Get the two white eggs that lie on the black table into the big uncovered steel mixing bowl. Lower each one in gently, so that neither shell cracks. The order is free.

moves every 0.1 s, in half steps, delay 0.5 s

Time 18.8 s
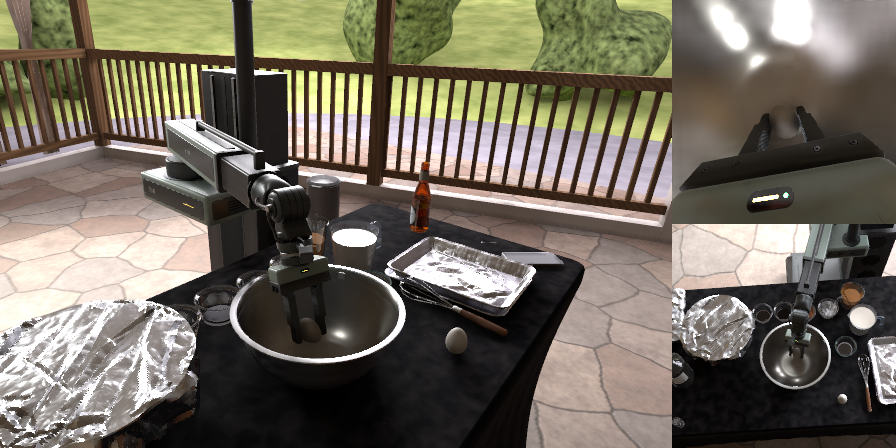C523 R490639432516595475416500445045e466574470

hold
R500500500500500500516
hold
hold
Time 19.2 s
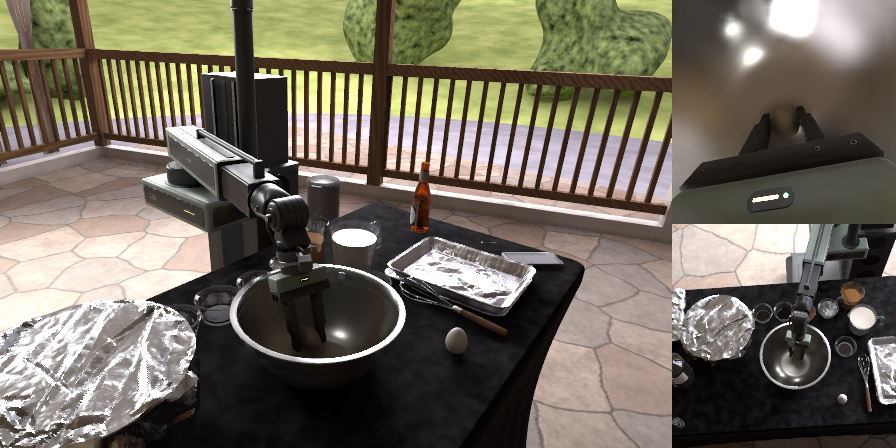C523 R490643432517595474416500445044e466579471

hold
hold
hold
hold
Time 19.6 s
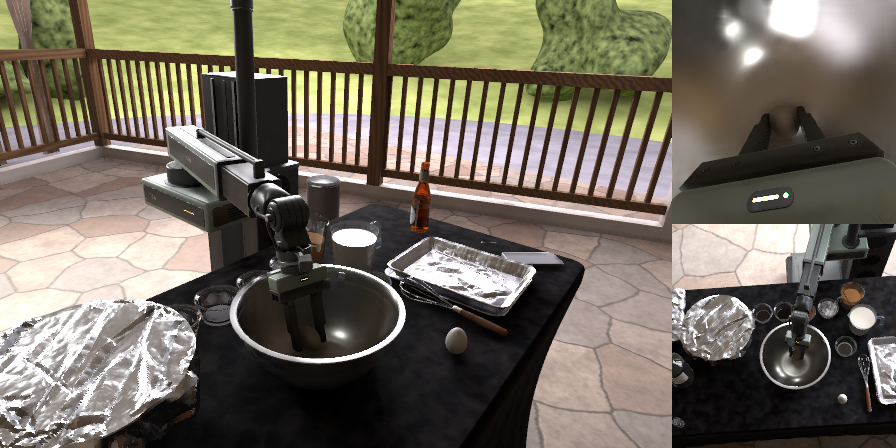C523 R490643432517595474416500445044e466579471

hold
hold
R500494500
R500480500e500480500
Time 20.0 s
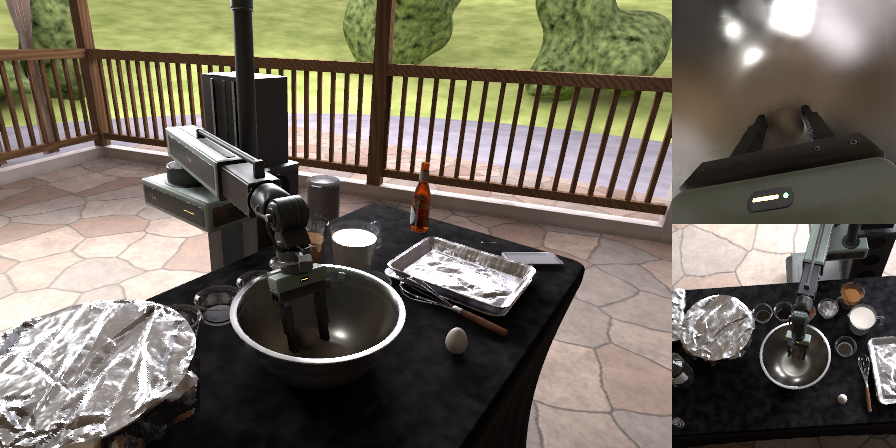C523 R490643432517595474416500445060e466579471

R500462500e500464500
R500450500e499454502
R500446500e499452504
R500452500e500454500
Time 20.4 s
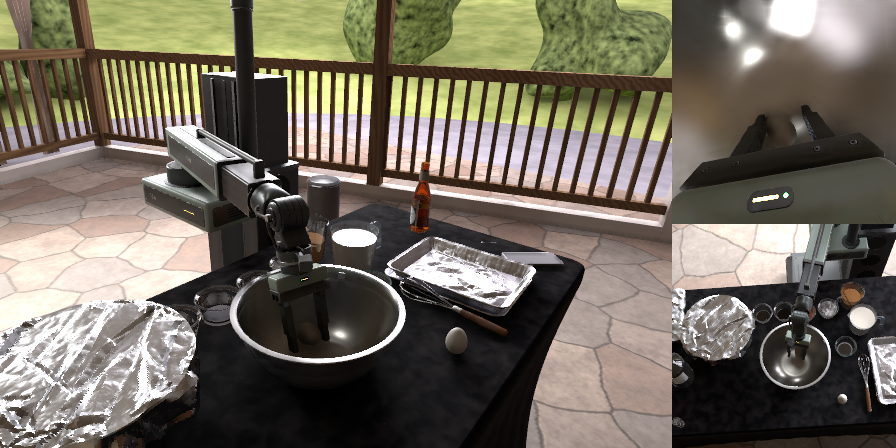C523 R490643432517595474416500445060e466579471

R500464500e501464498
R500482500e501482498
hold
hold
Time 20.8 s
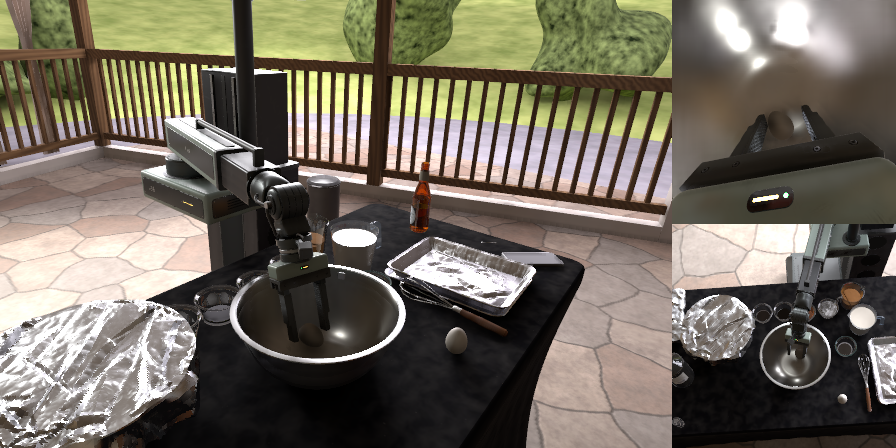C523 R491635432517595474416500445060e466573471

hold
hold
R504496500496500499503
R511492500493500495500
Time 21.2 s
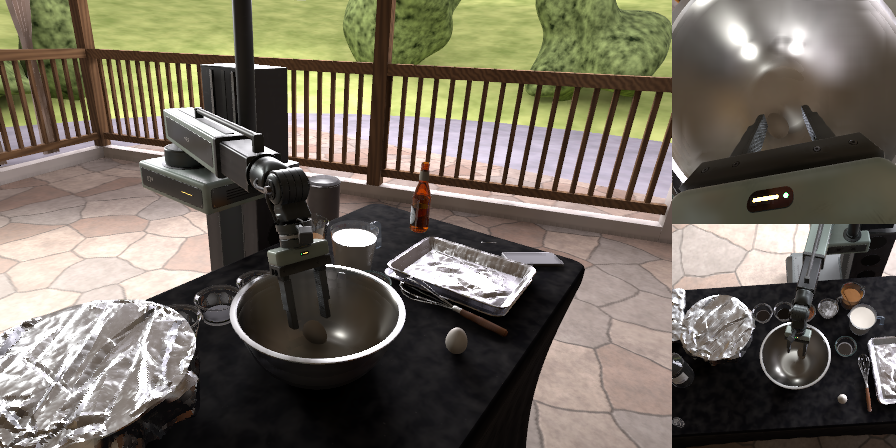C523 R491629432517595474416500445060e466565471

R522484500485500490500
R533476497478500485500
R541468498474500484500
R546462498473500481500
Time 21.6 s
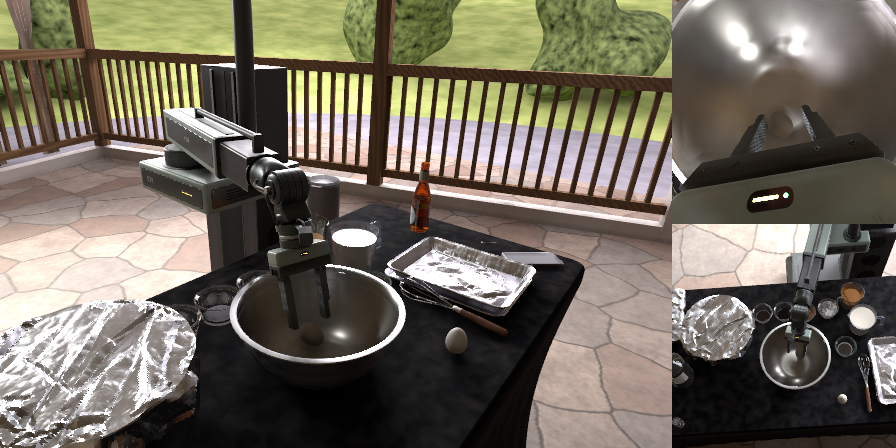C523 R491629432517595474416500445060e466565471

R548454499471498481500
R552450498469498480500
R554446499469498480500
R559442501472498479500
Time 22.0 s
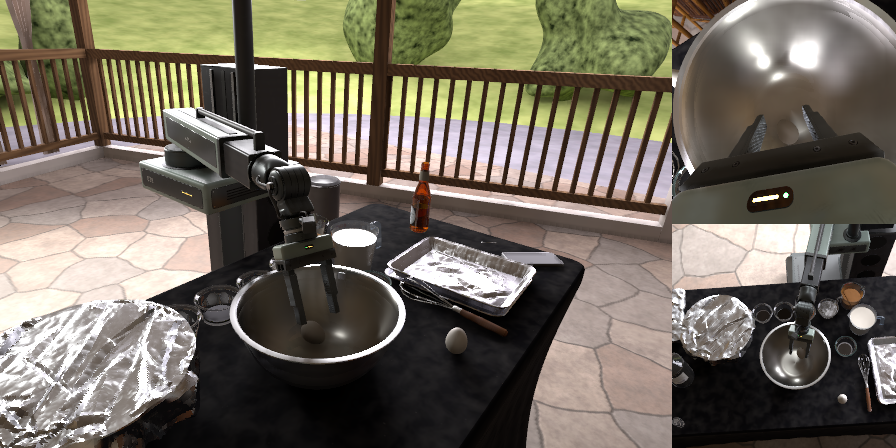C523 R496625432524589462416500445063e466565476

R568438502472498479500
R578438503473498481500
R588454505480498486500
R598474507488498491500
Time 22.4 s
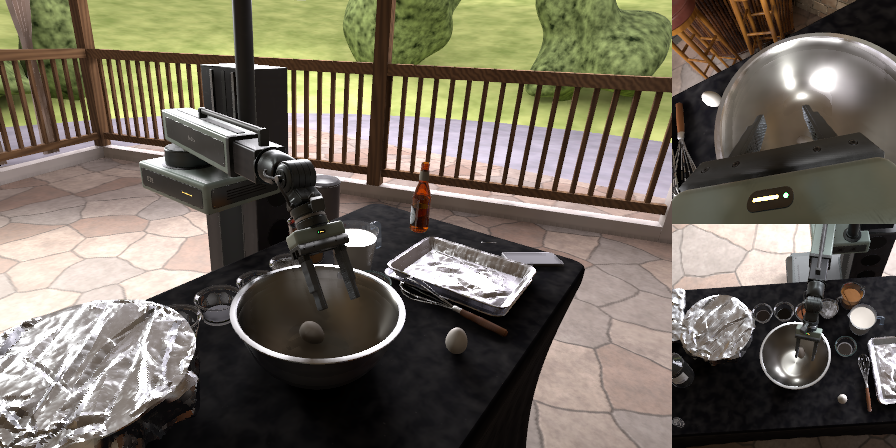C523 R506616431536576446417499445063e467565487

R603488509
R605492511496498499500
R603488511495496496500
R599482509494496493500
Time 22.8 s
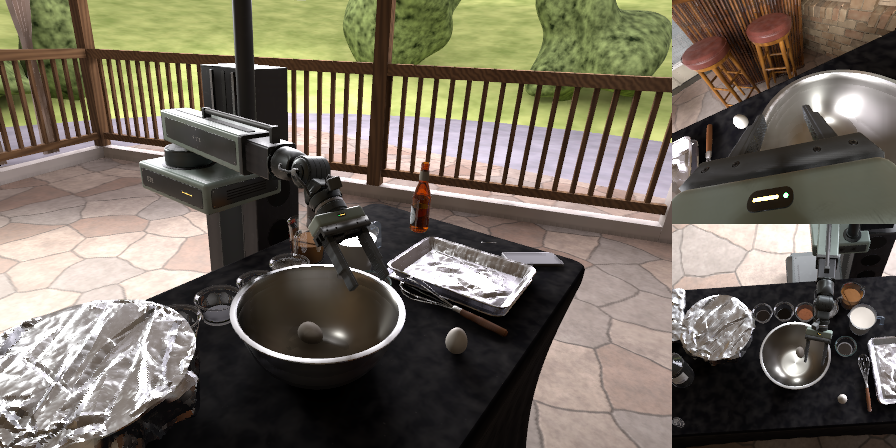C523 R521605432546558433417500444063e473565495

R586480509494496493500
R574484508493498495500
R550490504
R531494503
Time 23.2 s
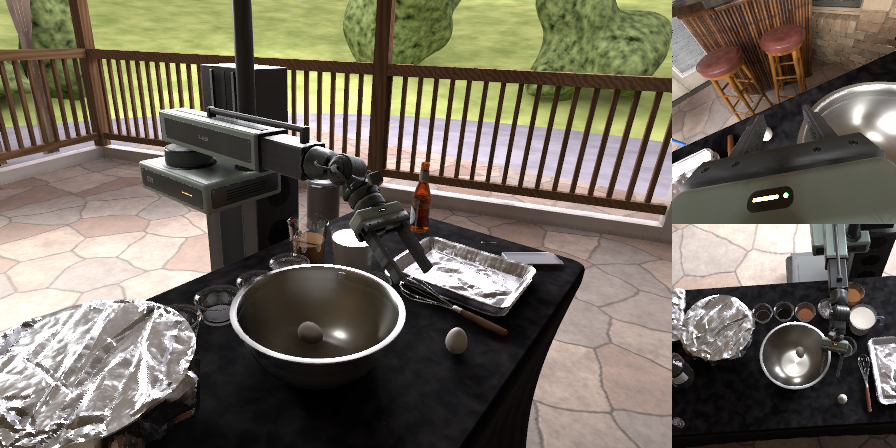C523 R542602434548555431418499443063e490565497

R513498500
R504498501500498500500
hold
hold
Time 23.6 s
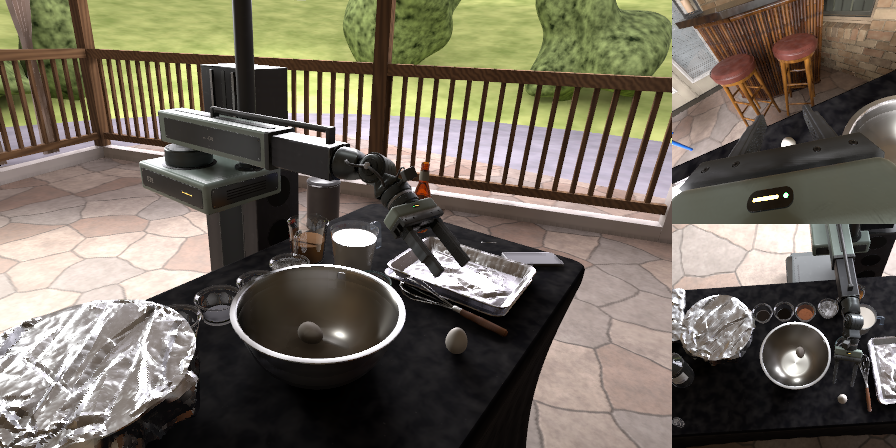C523 R560599435551550430419500441063e505565498

R500500500
R500508500e500508500
R500520500e500520500
R500536500e501534498
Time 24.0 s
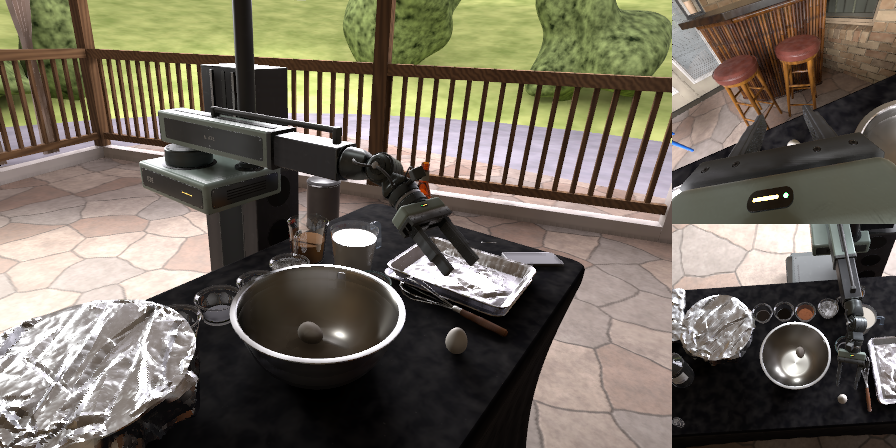C523 R562599436551549430419500441063e509565498

R500548500e501544498
R501558498e504548495
R501558498e501546496
R500554500e501546498
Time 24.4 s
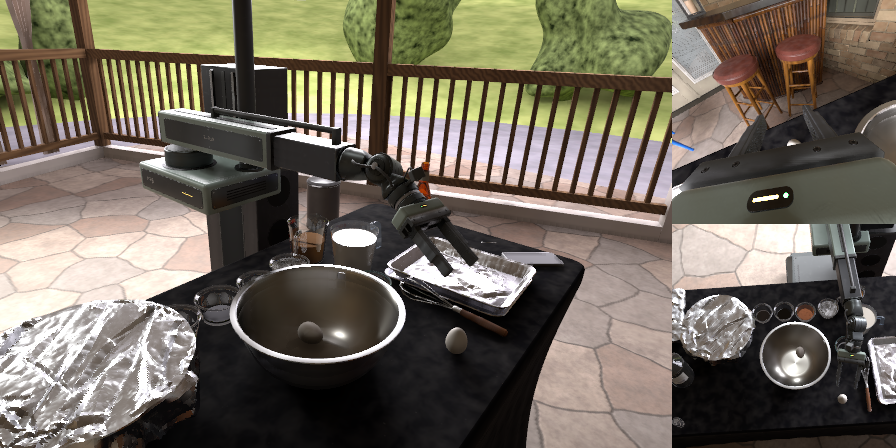C523 R562600436551549430419500441063e508566498

R499550502e500546500
R500550500e500546500
R500550500e501546498
R500552500e501546498
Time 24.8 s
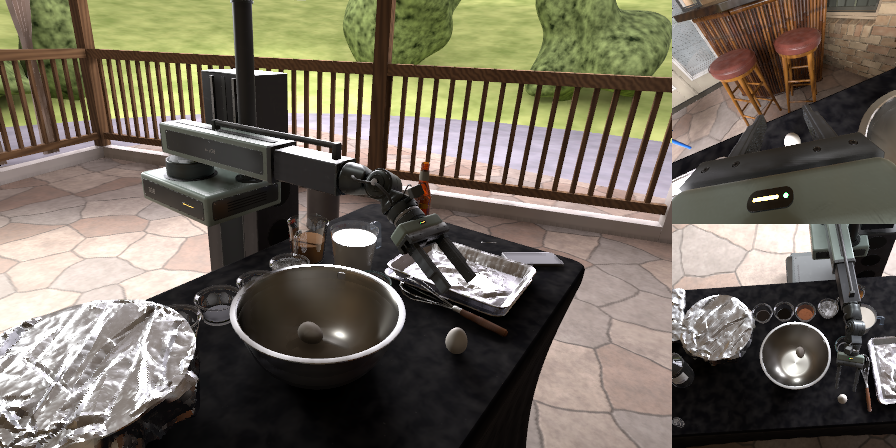C523 R563610435551551430419500441063e509574498

R500550500e500546500
R500540500e497546501
R500526500e497534503
Re497516501
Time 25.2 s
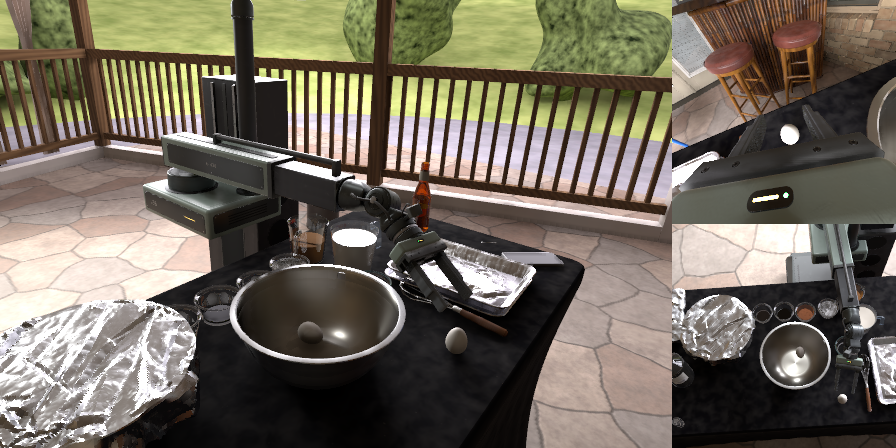C523 R563620435551551430419500441063e509584498

hold
hold
R498500499
hold
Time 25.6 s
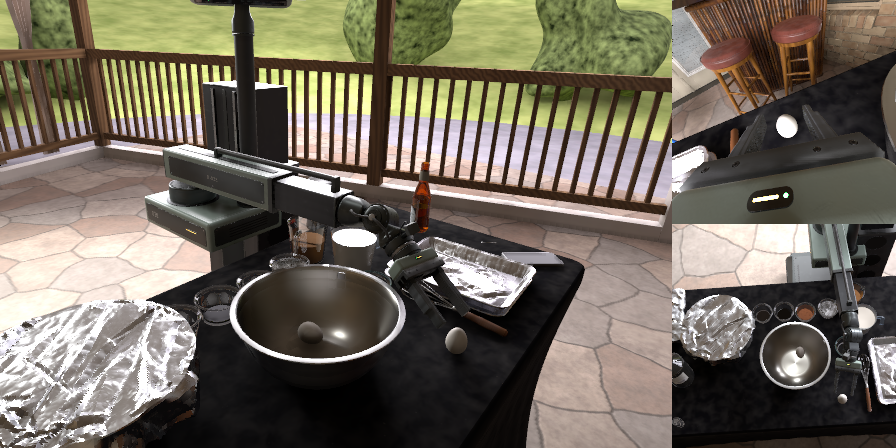C523 R563629435551550430419500441063e509594498

R500502500500500500495
R503508499504500501500
R506516496507500505500
R508528490512500509500
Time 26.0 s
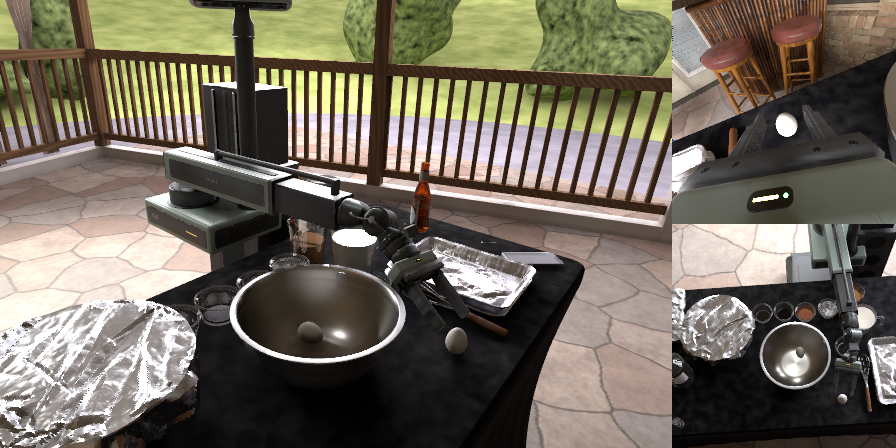C523 R563629435551549430419500441063e509596498

R511536487515500510500
R512540485517500513500
R511540487517500513500
R509536488515500510500
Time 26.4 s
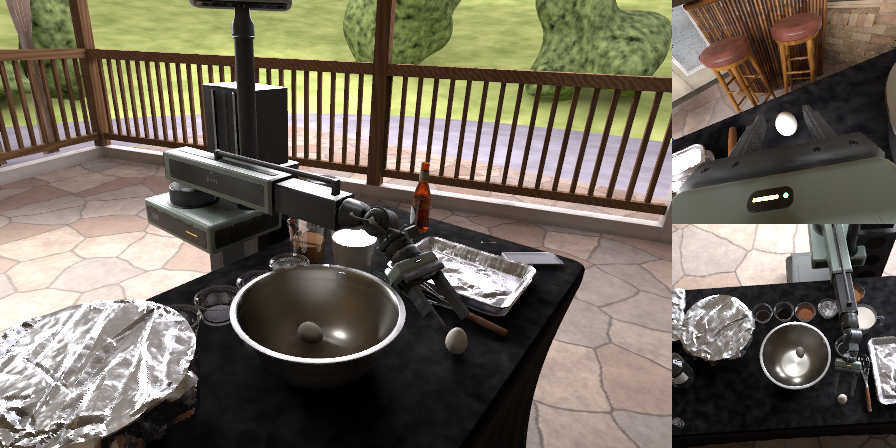C523 R563630435551551431419500441063e509596498

R508528490512500509500
R507518494508500507497
R503510497507500505500
R500504500504500501497
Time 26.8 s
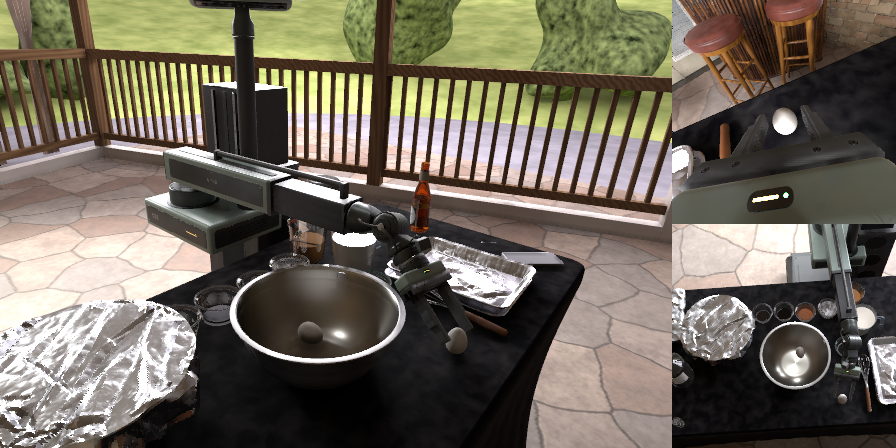C523 R565637433546562436419500441058e514596492

hold
hold
hold
hold
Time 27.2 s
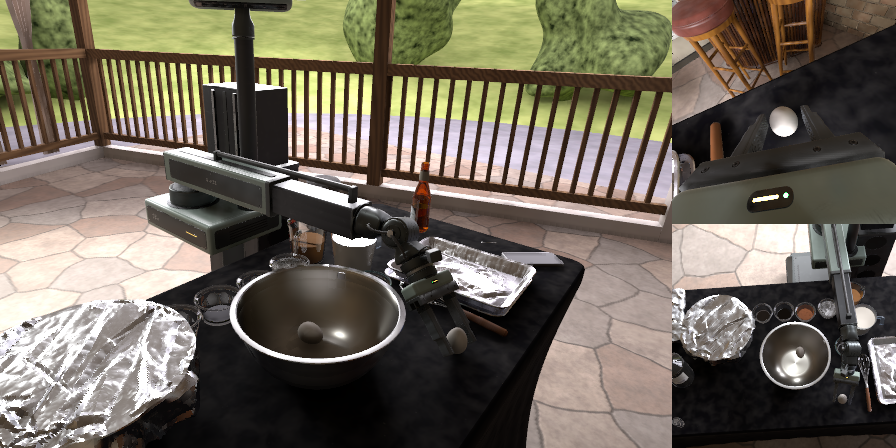C523 R567643431543569441419500441058e519596486

hold
R500500500500500500495
hold
hold
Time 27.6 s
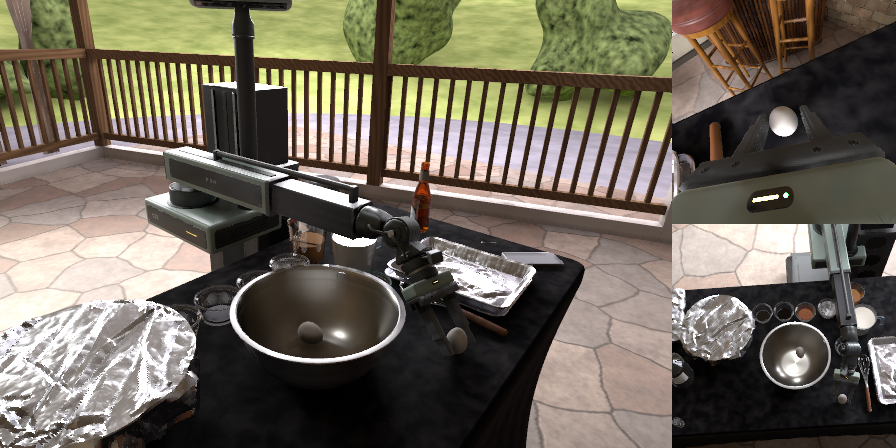C523 R566643431542570442419500441055e519596485

hold
R500500500500500500495
hold
R500500500500500500495
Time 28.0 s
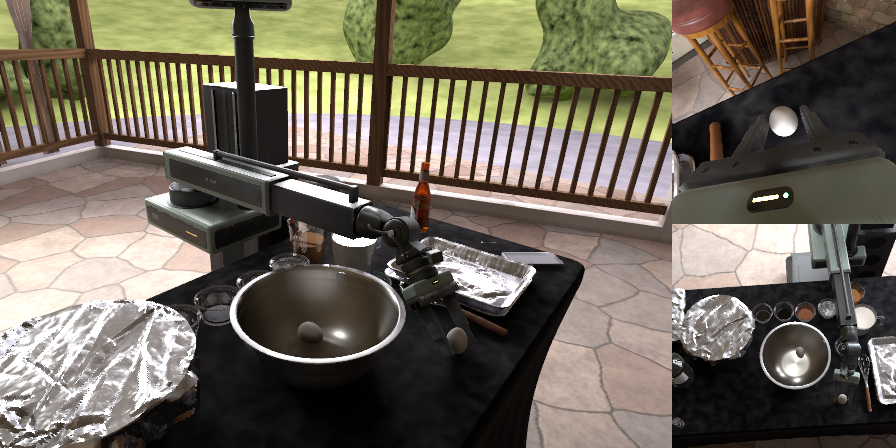C523 R566643431542570442419500441055e519596485

hold
R500500500498500499495
hold
hold
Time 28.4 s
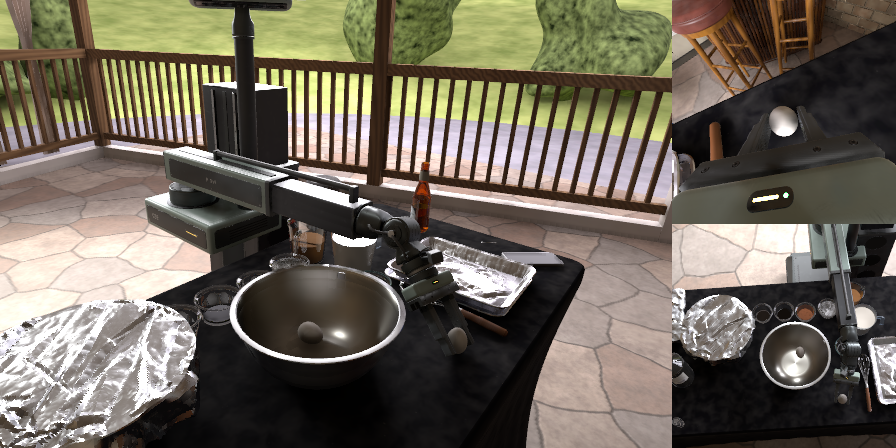C523 R566643431542570442419500441045e519596485

hold
R500498500
R500490500e501488498
R500476500e501474496
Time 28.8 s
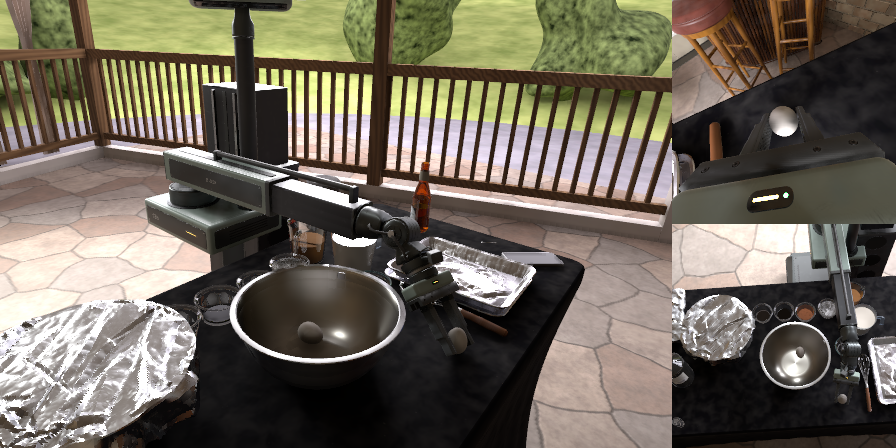C523 R566643431543569442419500441042e519596486

R500460500e499462497
R500448500e497456501
R500440500e494452504
R500442500e497454503
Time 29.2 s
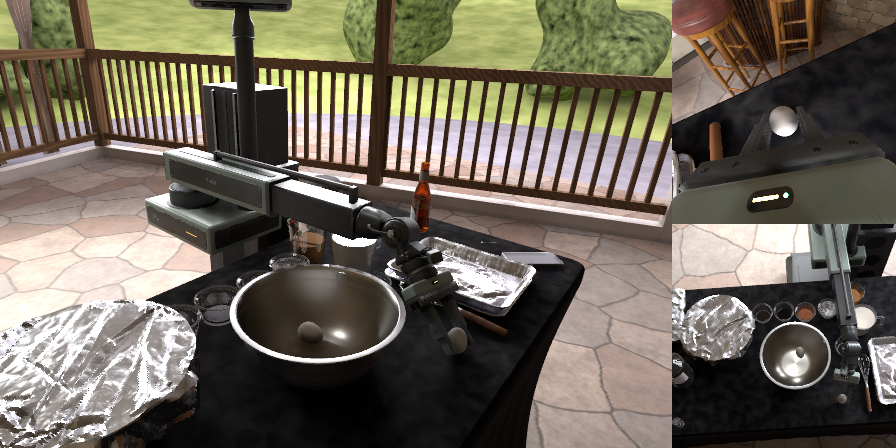C523 R566643431543569442419500441042e519597486

R500446500e497454501
R500446500e498454499
R500446500e498454499
R500448500e498454499
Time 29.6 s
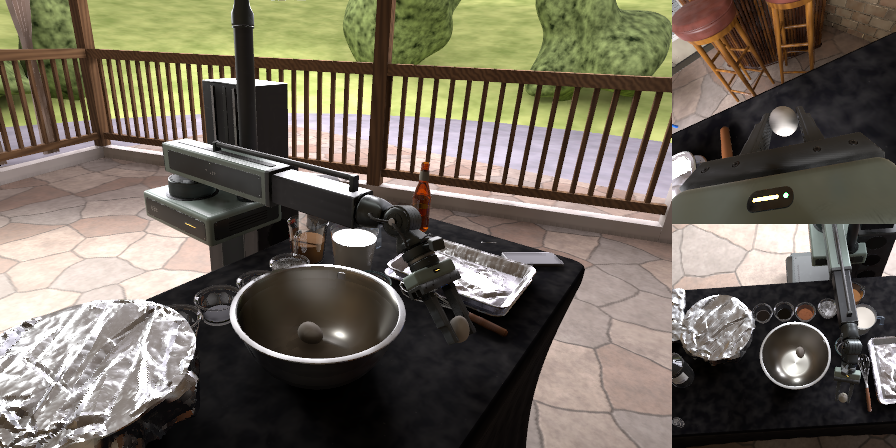C523 R567634431543569441419500441042e519590486

R500448500e498454499
R500448500e498454499
R500454500e501454496
R500468500e503460493
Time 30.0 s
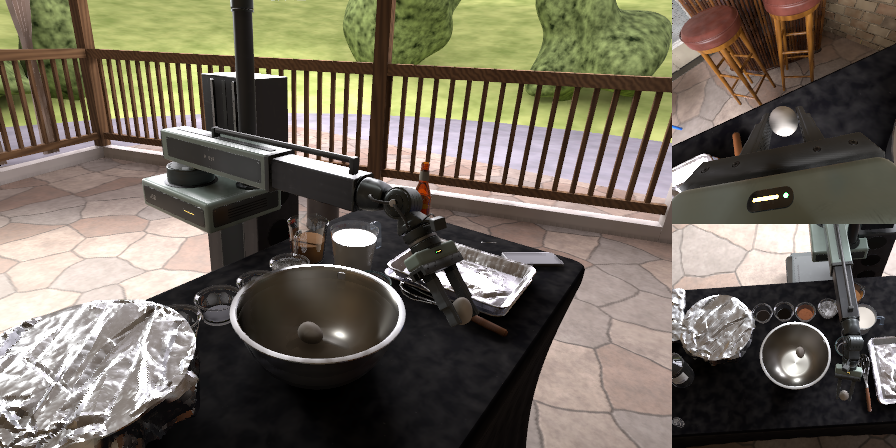C523 R567624431543568441419500441042e518580486

R500484500e502480494
hold
hold
hold
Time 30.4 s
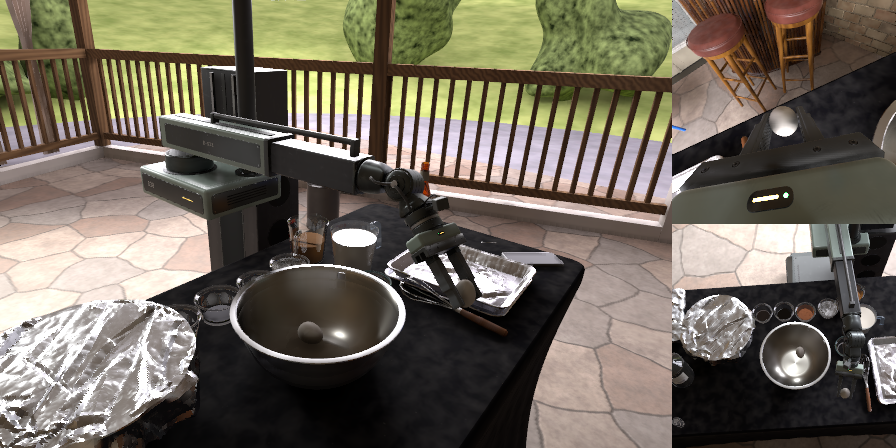C523 R567614431543568441419500441042e518570486

hold
R488498498
R474496495
R450490490497500497500
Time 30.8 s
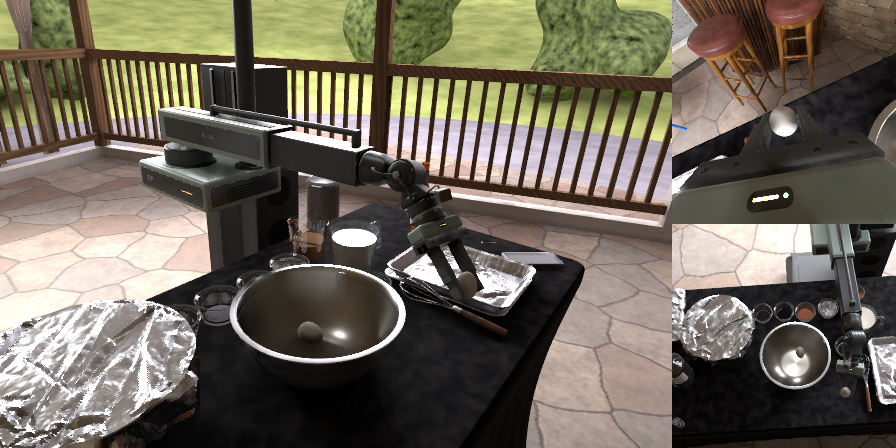C523 R567611431543569442419500441042e519564486

R432482487492502493500
R416478484490502492500
R408478483489502494500
R404482481493504495500
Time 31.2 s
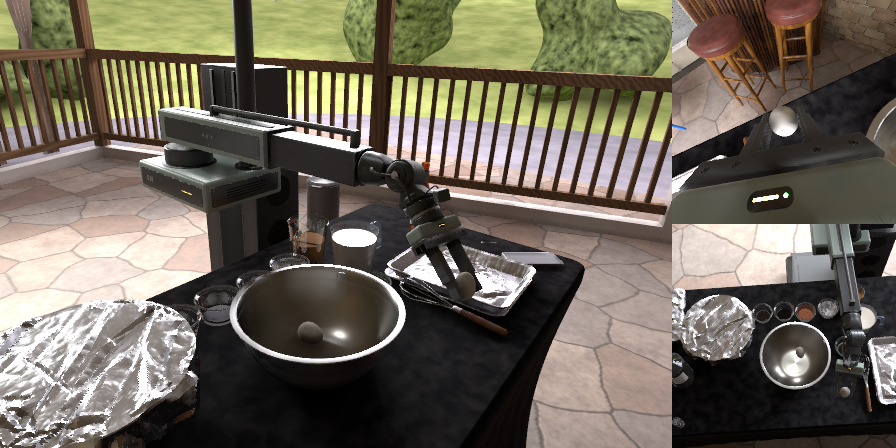C523 R565611430543569442419500441042e518565486

R404490481
R404500481502504501500
R404510483505504504500
R407528487511502511500
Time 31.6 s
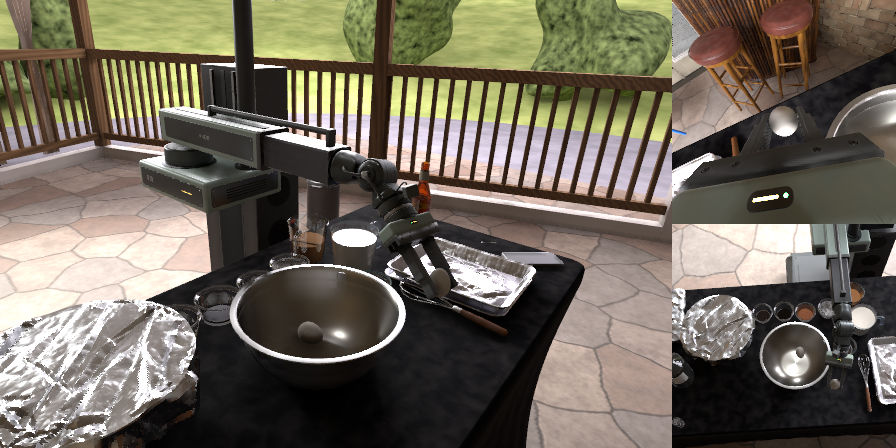C523 R551608428545564438419500441042e505565486

R412544489520502516500
R418554491525502518500
R426554494529502519500
R432552494529502519500
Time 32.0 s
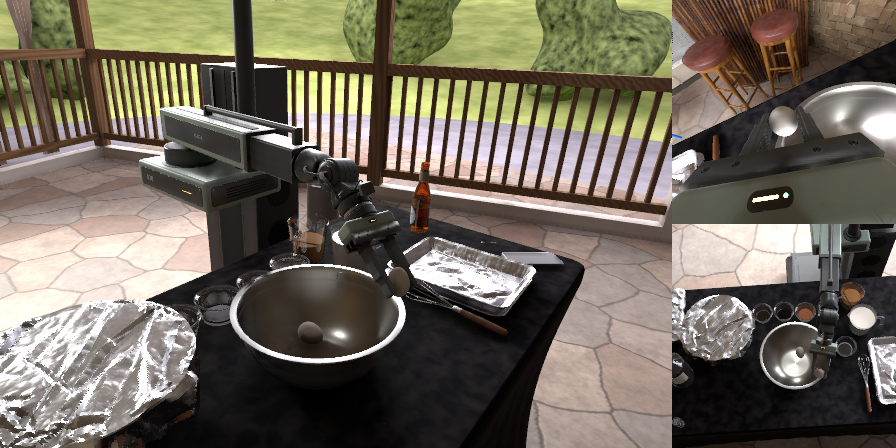C523 R530606424545563436418501443042e486564486

R439546497529502519500
R448538497525502518500
R460528500522502515500
R473518498515502510500
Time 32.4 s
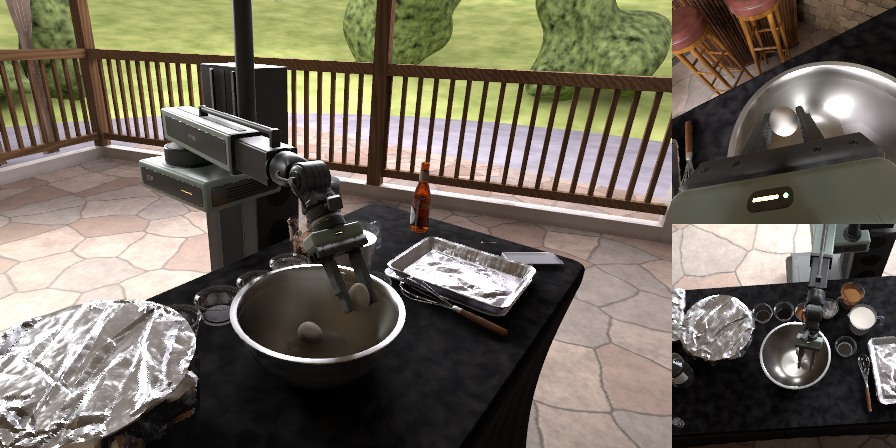C523 R513615422537575445417500444042e474564480

R484510498509500505500
R492506499503500503500
hold
hold
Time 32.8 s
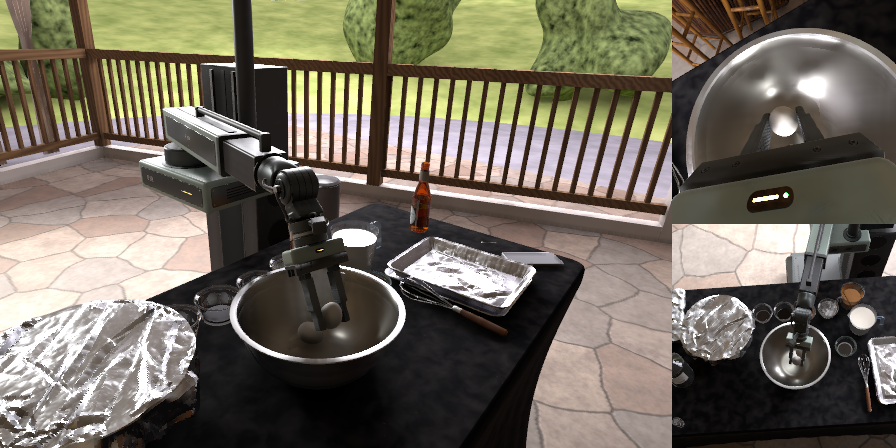C523 R500624421526588461416500445042e470565470

hold
hold
R500508500e501508498
R500524500e501524498
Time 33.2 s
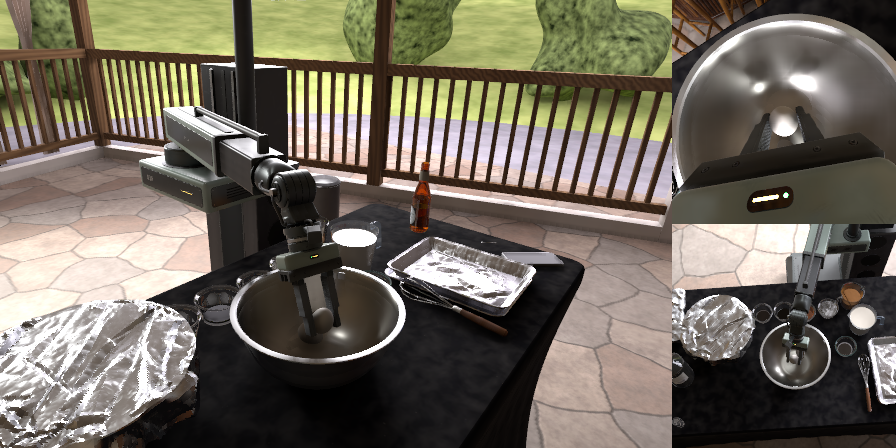C523 R497626421522591466416500446042e469564465

R500544500e501538496
R500554500e504546495
R500556500e505548493
R500552500e501546496
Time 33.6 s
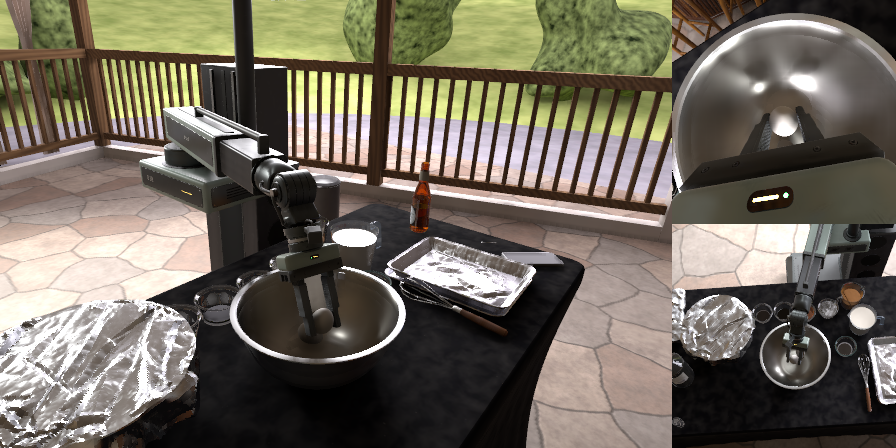C523 R497626421522591466416500446042e470565465

R500544500e497546503
R500526500e497528503
hold
hold
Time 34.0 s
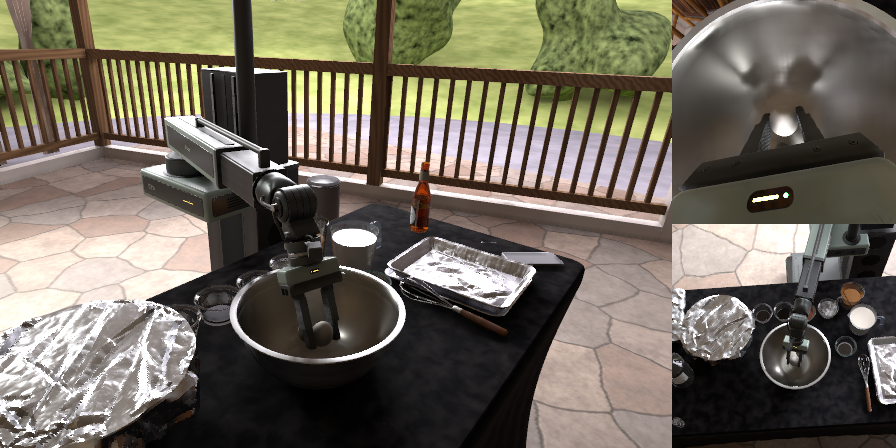C523 R497634421522592467416500446042e470572465

hold
hold
R500500500500500500516
hold
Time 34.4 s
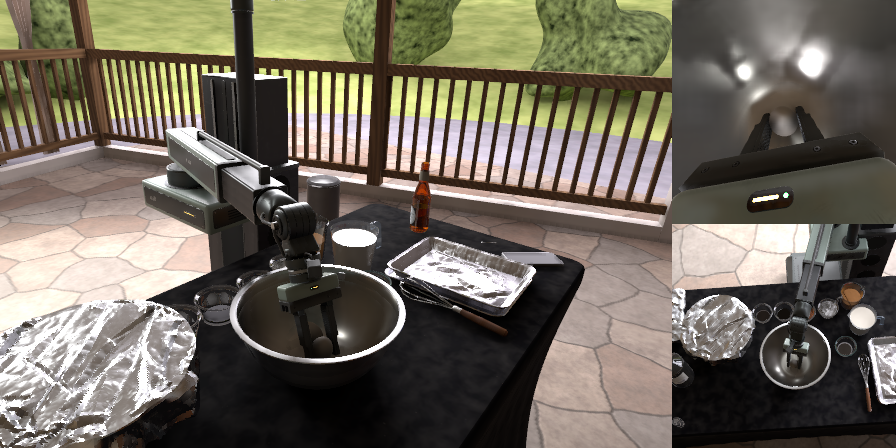C523 R498642421522591466416500446042e470581465

hold
hold
hold
hold
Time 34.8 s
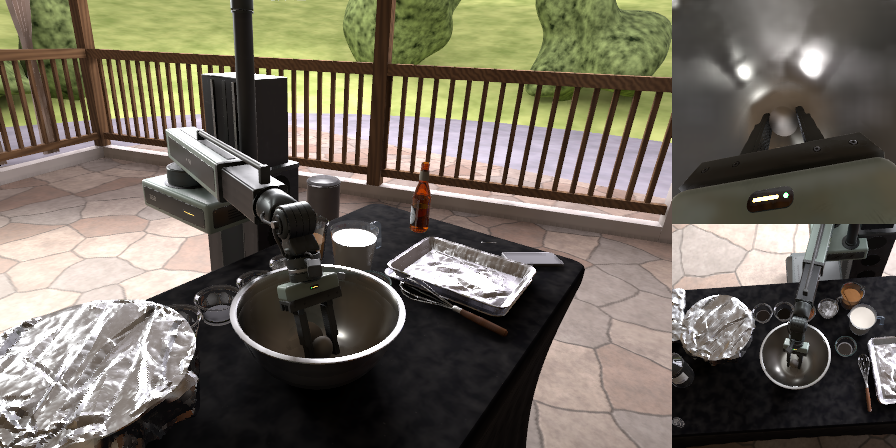C523 R497642421522591466416500446042e470580465

hold
hold
hold
R500496500
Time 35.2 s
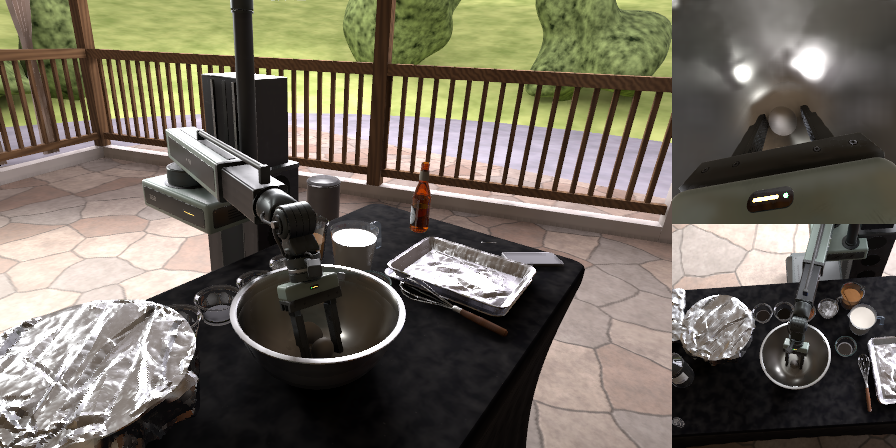C523 R497642421522591466416500446058e470580465

R500486500e501486498
R500472500e501472498
R500458500e500462500
R500448500e497454503
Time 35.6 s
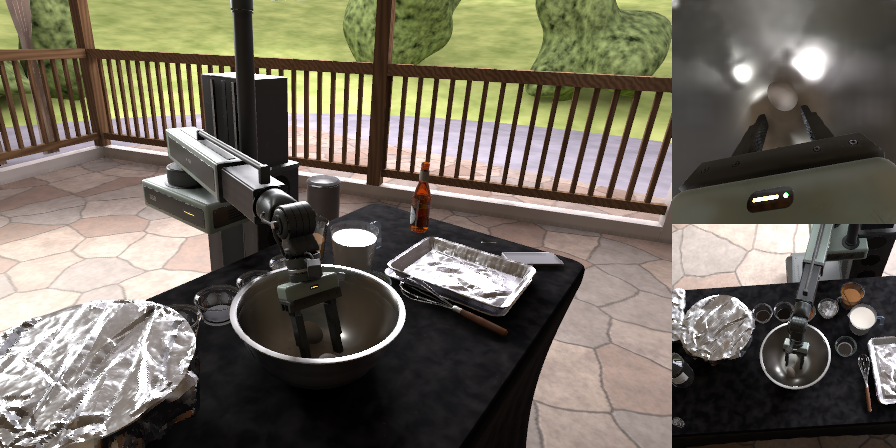C523 R497642421522591466416500446058e470580465

R500440500e495452507
R500442500e496454505
R500444500e497454503
R500444500e499454502
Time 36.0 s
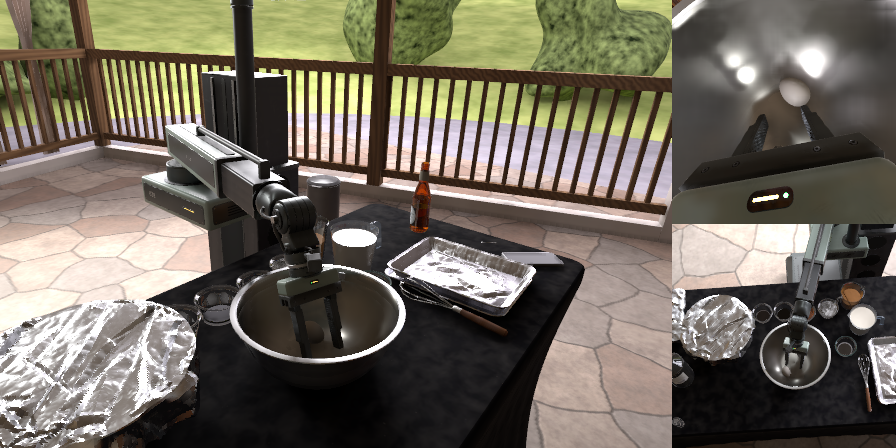C523 R497638421522591466416500446058e470578465

R500444500e499454502
R500446500e500454500
R500446500e500454500
R500446500e500454500
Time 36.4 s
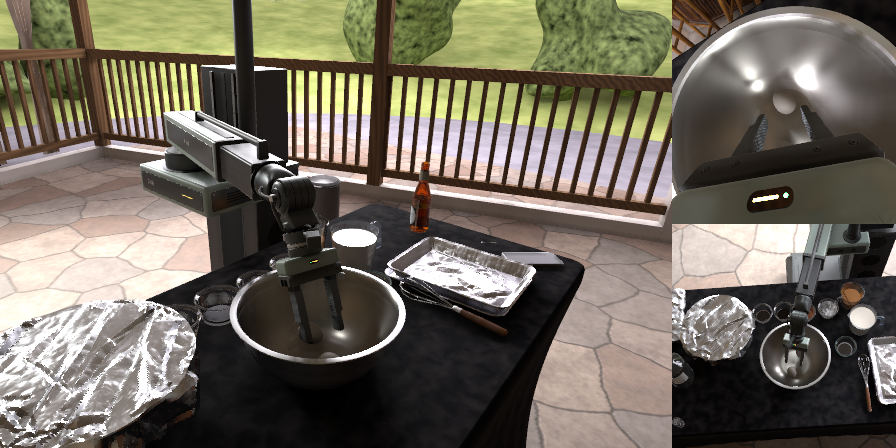C523 R497627421523591465416500446058e469568466

R500450500e501454498
R500460500e505456493
R500476500e504472495
hold
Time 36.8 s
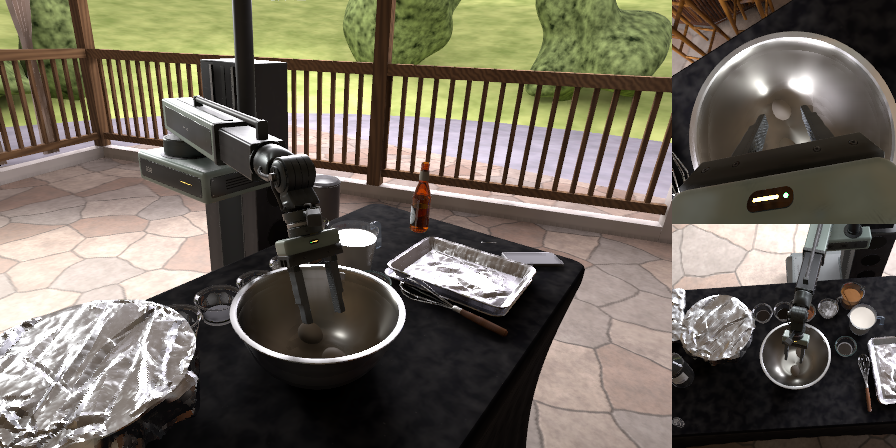C523 R497617421523591465416500446058e469558466

hold
hold
hold
hold
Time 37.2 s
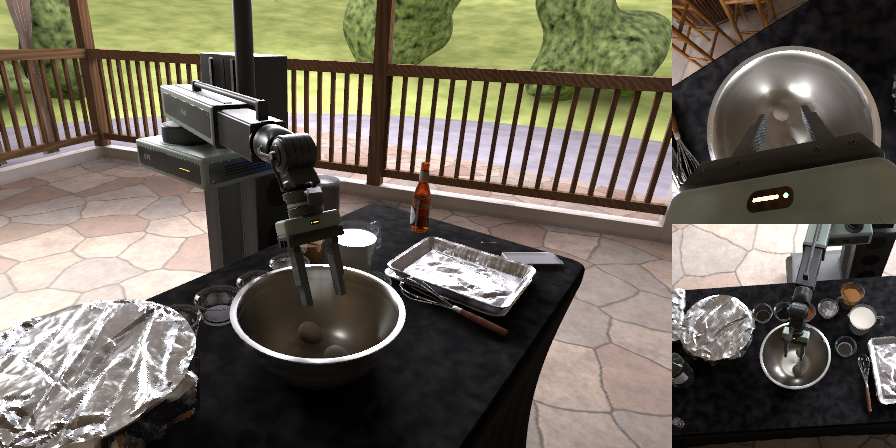C523 R497608421522591466416500446058e469548465

hold
hold
hold
hold
